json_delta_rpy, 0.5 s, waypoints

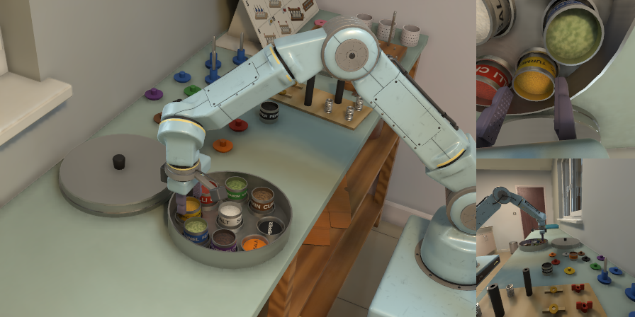R 582 239 55, 0 0 -100, 0 100 0, 52. Camera 77 1107 920, 33 -73 -59, -89 -44 5

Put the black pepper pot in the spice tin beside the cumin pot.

{"arm": {"position": {"x": 3.5, "y": -96.9, "z": 35.5}, "rotation": {"roll": 0.0, "pitch": -0.1, "yaw": -0.1}, "grip": 0.80}}
